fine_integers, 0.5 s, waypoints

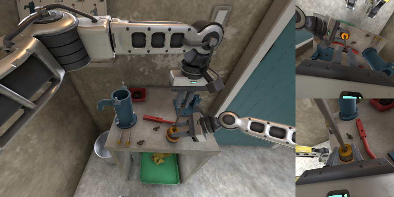R 395 -107 67, 15 80 -58, 98 -18 0, 39. L 396 -105 233, 0 0 -100, -8 100 0, 16. Base. Head 3 41. Camera 123 4 493, 75 4 -66, 5 -100 0
39508,-10710,6708,-18242,-15179,-9364,3914,39633,-10542,23272,-1314,31361,17,1612,0,0,0,494,7204

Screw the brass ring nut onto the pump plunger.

39770,-10799,6647,-18332,-15165,-9388,2905,39627,-10552,23269,-11843,29080,-1,2812,3,4,0,493,7182
